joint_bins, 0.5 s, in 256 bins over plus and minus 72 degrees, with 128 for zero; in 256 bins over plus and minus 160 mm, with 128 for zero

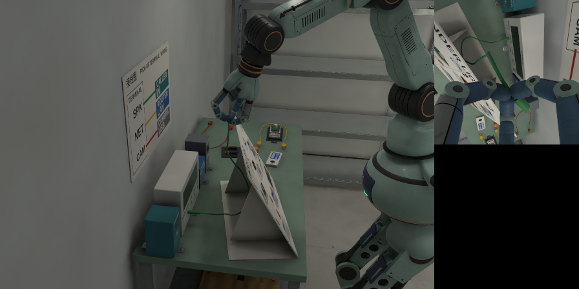R joints -33 21 85 -20 55 82, 517 269 355, 33 -5 -94, 72 -63 28, 0, tips 0 -3 132, 10 8 132, -8 5 131. Torso joints 297. Base. Camera 378 1297 797, 15 -89 -44, -99 -17 1

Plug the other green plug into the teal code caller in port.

132 154 112 142 123 84 0 128 130 126 125 126 125 131 126 125 128 128 128 128
